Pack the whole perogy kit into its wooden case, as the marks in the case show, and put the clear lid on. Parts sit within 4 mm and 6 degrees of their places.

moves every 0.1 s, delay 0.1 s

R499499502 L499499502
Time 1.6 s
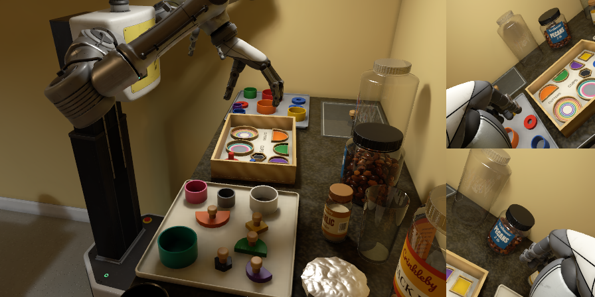C529 R516582458500600500596500471103t509490633i525612635m507613635r489613631e428564417 L484582563500600500404500529104t509510633i525388635m506387635r489387631e529529619

R499496501 L499497501
R499490501e502493500 L499491501e501494502
R499483501e501484500 L499484502e501486502
R499477502e502479501 L498478502e501481502
R498472502e504478501 L498473502e500479504
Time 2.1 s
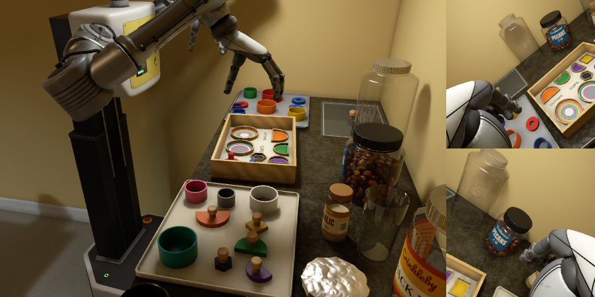C529 R516577458500600500596500471103t509490633i525612635m507613635r489613631e428560417 L484577563500600500404500529104t509510633i525388635m506387635r489387631e529525619

R499474502e503479501 L499475501e500480504
R500479502e502481501 L499480501e501483503
R500482501e502484500 L499482501e501484502
R499481501e502483500 L499481502e501484502
R499481501e501482500 L499481502e501484502
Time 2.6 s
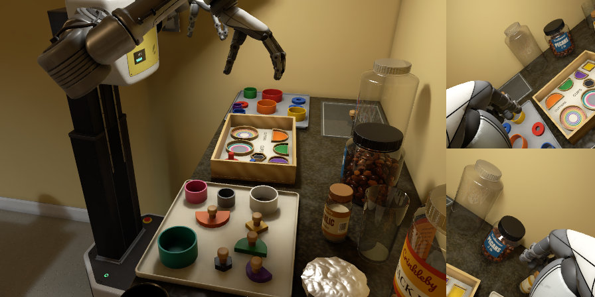C529 R516565458500600500596500471103t509490633i525612635m507613635r489613631e428549417 L484565563500600500404500529104t509510633i525388635m506387635r489387631e528514620

R499480502e501482500 L499481502e501484502
R499482502e501483500 L498483502e502485501
R499488502e500487500 L499489502e502489500
L499496501
hold
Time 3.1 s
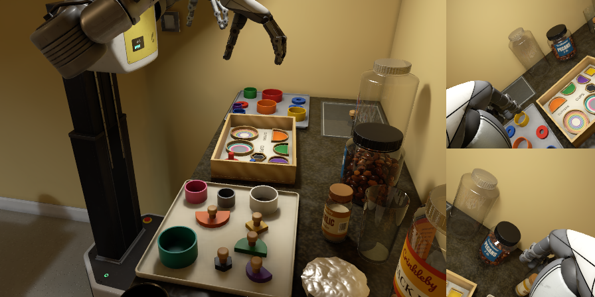C529 R516557458500600500596500471103t509490633i525612635m507613635r489613631e428539417 L484557563500600500404500529104t509510633i525388635m506387635r489387631e529504619

hold
hold
hold
B499498500
B497491501
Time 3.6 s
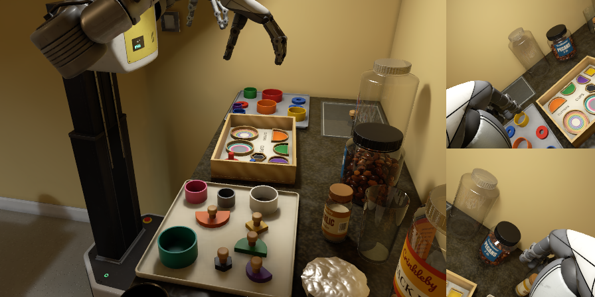C529 R516557458500600500596500471103t509490633i525612635m507613635r489613631e428539417 L484557563500600500404500529104t509510633i525388635m506387635r489387631e529504619

B492481504
B488469506
B484459507
B481452507
B479446508
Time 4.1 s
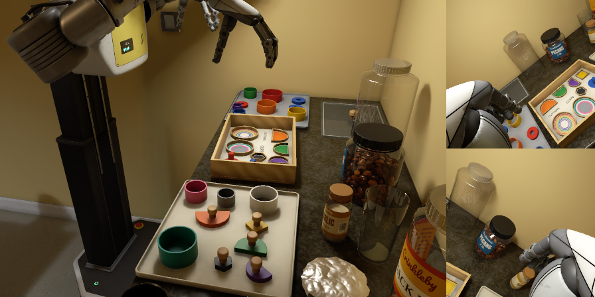C529 R508557448500600500596500473103t509490633i525612635m507613635r489613631e421539406 L474557553500600500404500527104t509510633i525388635m506387635r489387631e520504610

B478443510
B478443510
B479446509
B481450508
B483458507
